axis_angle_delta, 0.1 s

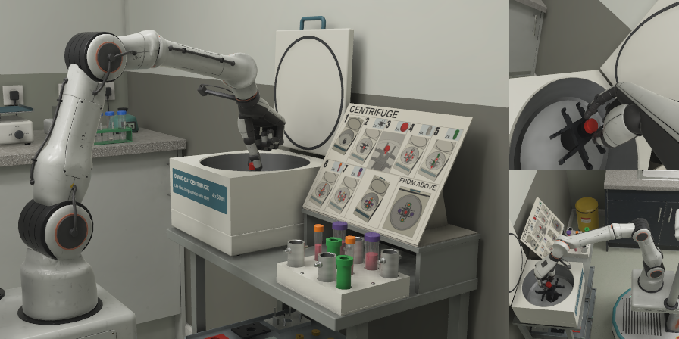R 678 193 200, 0 0 -100, 88 48 0, 5, tips 0 48 176, 42 86 178, 10 63 99, -14 58 88, -31 58 80. Base. Camera -341 -1316 531, 55 81 -19, 83 -56 0

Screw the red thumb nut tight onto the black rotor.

position: 0.0 0.0 0.0; rotation: -0.61 -0.31 -0.73 0.2; gripper: 0.0; thumb: 0.7 1.0 -0.1; index: -0.5 -0.9 -0.2; middle: 0.0 0.0 0.0; ring: 0.0 0.0 0.0; little: 0.1 0.0 0.0
base: 0.0 0.0 0.0
